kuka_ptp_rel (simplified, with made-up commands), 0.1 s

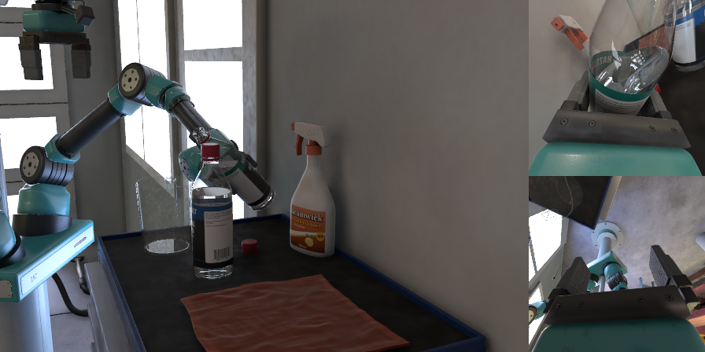R joints 3 2 81 -20 96 18, 433 -493 373, 0 0 -100, -41 -91 0, 94. L joints -27 56 77 143 34 -30, 727 -277 145, 66 -75 2, -53 -48 -69, 68. Camera 896 -1427 395, -9 97 -21, 100 10 0

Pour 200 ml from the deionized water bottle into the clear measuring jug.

L: PTP_REL {A1 -0.19, A2 -0.61, A3 0.71, A4 -0.97, A5 -0.23, A6 -3.45}
L: GRIP(63.8)
